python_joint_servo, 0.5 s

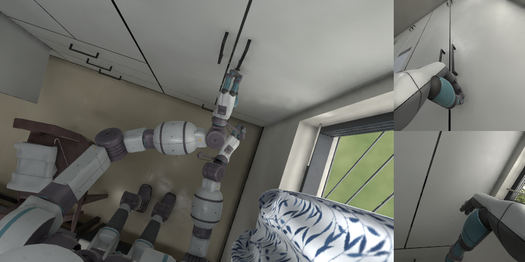R joints 7 16 -3 109 -22 -40 54, 622 -327 704, 46 -3 -89, 80 -42 42, 119, tips 21 -14 152, 30 130 153, 6 130 154. L joints 64 -2 -69 82 -73 -75 106, 804 -245 1086, 98 -7 -19, -21 -30 -93, 0, tips 18 -49 154, 29 -55 150, 5 -71 155. Torso joints 499. Camera 473 -197 2051, 8 3 -100, 33 -94 -1
right.servo_j([0.122, 0.284, -0.053, 1.907, -0.389, -0.700, 0.941])
right.gripper.move(0.119)
right.move_thumb(0.021, -0.014, 0.152)
right.move_index(0.030, 0.130, 0.153)
right.move_middle(0.006, 0.130, 0.154)
left.servo_j([1.117, -0.030, -1.199, 1.429, -1.265, -1.307, 1.852])
left.gripper.move(0.000)
left.move_thumb(0.018, -0.049, 0.154)
left.move_index(0.029, -0.055, 0.150)
left.move_middle(0.005, -0.071, 0.155)
torso.move(0.499)

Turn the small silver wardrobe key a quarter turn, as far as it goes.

right.servo_j([0.121, 0.283, -0.054, 1.907, -0.391, -0.701, 0.940])
right.move_middle(0.006, 0.130, 0.155)
left.servo_j([1.135, -0.035, -1.214, 1.421, -1.232, -1.364, 1.922])
left.move_thumb(0.023, -0.073, 0.144)
left.move_index(0.029, -0.051, 0.147)
left.move_middle(0.006, -0.061, 0.151)
